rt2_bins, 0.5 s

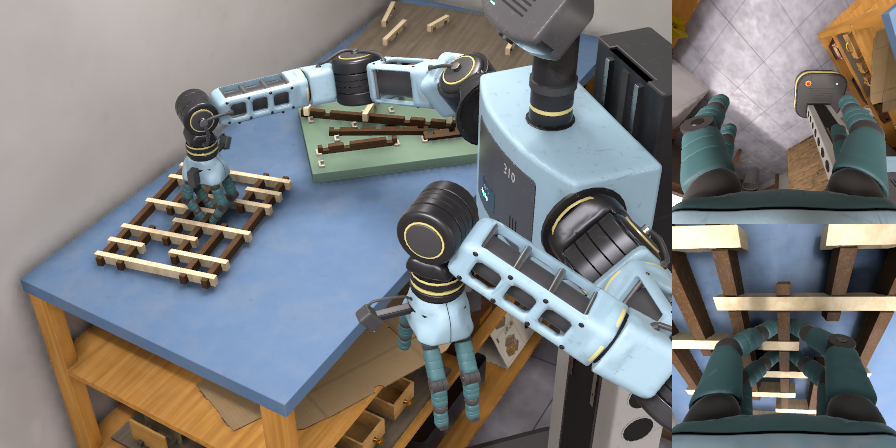R 514 -455 820, 1 0 -100, -79 62 0, 5, tips 19 -10 130, 19 11 131, -19 11 130, -19 -10 131. L 342 328 1086, 0 0 -100, 0 -100 0, 112, tips 19 65 131, 19 -65 131, -19 -65 131, -19 65 131. Base. Camera 621 1082 1911, -18 -78 -60, -96 26 -6

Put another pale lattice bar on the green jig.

0 140 119 128 127 129 100 255 128 128 128 128 128 128 128 128 128 128 128 128 128 128 128 128 128 128 0 128 128 128 128 128 128 128 128 128 128 128 128 128 128 128
